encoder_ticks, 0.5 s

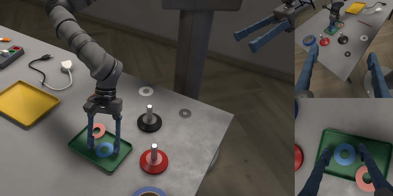R joints 58 53 -76 98 -156 76 38, 623 -318 28, 47 -5 -88, -12 -99 -1, 70. L joints 18 41 -3 140 -120 97 -66, 385 111 287, 23 -82 -52, -95 -7 -31, 124. Camera 1102 -141 702, -73 -5 -69, -7 100 0
2711,2647,1178,3163,277,2908,2476,70,2254,2514,2014,3645,679,3154,1292,124

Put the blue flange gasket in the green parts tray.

2796,2707,1186,3297,293,3049,2449,100,2254,2514,2014,3646,679,3154,1292,124
